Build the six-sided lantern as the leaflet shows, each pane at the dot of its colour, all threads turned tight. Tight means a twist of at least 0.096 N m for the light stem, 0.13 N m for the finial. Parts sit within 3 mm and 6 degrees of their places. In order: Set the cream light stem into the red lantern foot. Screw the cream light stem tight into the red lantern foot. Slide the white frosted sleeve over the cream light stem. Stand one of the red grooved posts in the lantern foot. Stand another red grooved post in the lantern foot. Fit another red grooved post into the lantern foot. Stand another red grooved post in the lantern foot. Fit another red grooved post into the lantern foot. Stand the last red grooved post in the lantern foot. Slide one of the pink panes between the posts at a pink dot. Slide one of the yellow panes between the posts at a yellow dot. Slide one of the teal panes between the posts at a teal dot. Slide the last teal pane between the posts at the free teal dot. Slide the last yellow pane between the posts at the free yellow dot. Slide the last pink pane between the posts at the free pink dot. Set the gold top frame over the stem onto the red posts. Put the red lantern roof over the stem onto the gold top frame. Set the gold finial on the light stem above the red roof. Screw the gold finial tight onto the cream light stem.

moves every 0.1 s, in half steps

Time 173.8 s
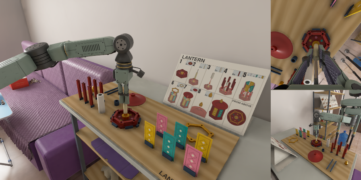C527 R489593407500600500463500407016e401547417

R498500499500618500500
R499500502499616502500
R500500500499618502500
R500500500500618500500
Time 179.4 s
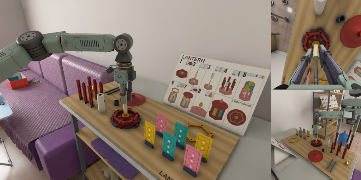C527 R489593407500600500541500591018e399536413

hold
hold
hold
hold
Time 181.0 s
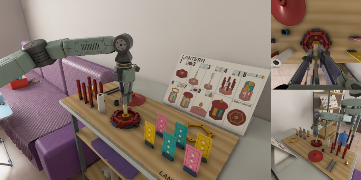C527 R489593407500600501561500421016e400544416

R500500500499616502500
R500500500499616502500
R498500499500618500500
R498500499500616500500
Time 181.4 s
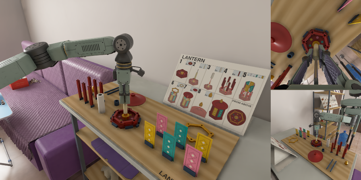C527 R489593407500600501494501400016e400547417

R500502500499618502500
R500502500499616502500
R499502502500616500500
R497500500499616502500
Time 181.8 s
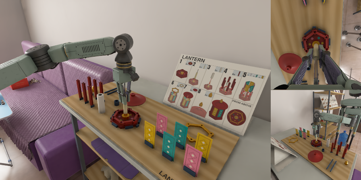C527 R489593407501600500416501446016e401549417

R499502502499614502500
R500502500499616502500
R499500502500616500500
R499500502500616500500
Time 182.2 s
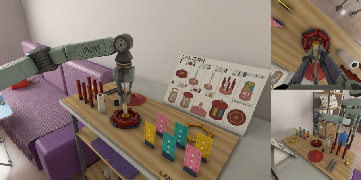C527 R489593407500600500403500524016e401551417

R499502502500618500500
R500502500502618501500
R500502500502616501500
R499500502500616500500
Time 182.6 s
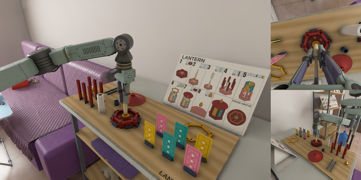C527 R489594406500600500452500588016e402552417

R499500502500608500500
R499500502500572500500
hold
hold
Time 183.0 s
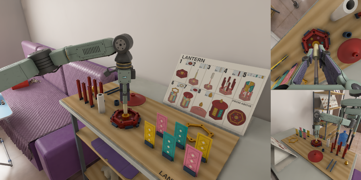C527 R489594407500600500492500600016e401553418

hold
R500502500502500501512
hold
hold
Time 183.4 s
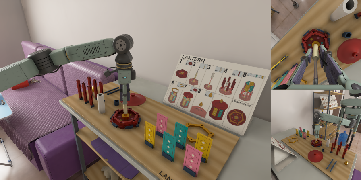C527 R489594407500600500492500600022e402553418

hold
hold
hold
R500498500500476500500
R500498500500432500500
